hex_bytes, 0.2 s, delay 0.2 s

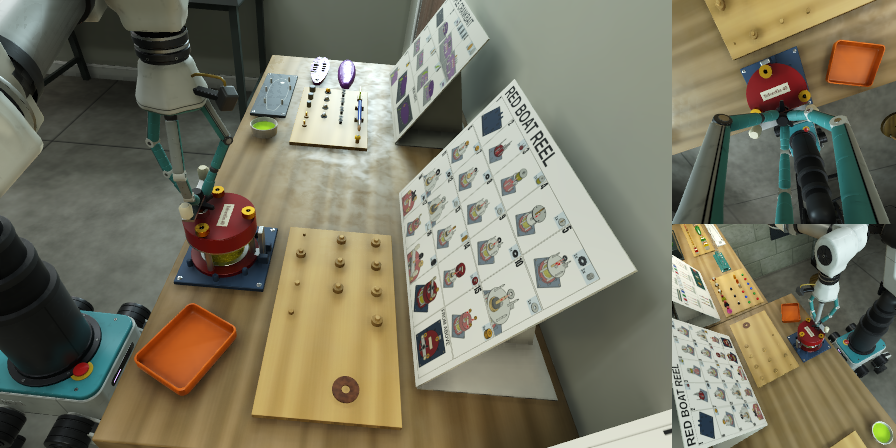R -187 392 479, 0 100 0, -80 0 -60, 15, tips 0 -15 199, 11 6 199, -11 8 199. Base. Camera 530, 4 68 73, 100 -6 0

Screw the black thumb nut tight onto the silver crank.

7FE7FF7FE801800D99FF4800800800800800800800800800800800800
